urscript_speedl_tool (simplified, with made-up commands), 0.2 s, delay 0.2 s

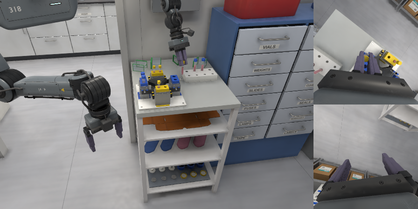R -183 547 539, 0 100 0, 79 0 62, 94. L 130 478 1011, 24 91 -35, -82 0 -58, 15. Base. Camera 679, -1 59 81, 100 1 0

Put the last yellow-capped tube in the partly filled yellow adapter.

right: speedl(in_tool([0.000, 0.000, 0.000, 0.00, 0.00, 0.00]), a=5)
right: rq_move(0)
left: speedl(in_tool([0.057, 0.205, 0.038, -0.37, 0.02, 0.75]), a=5)
left: rq_move(255)
set_base([0.000, 0.000, 0.00])
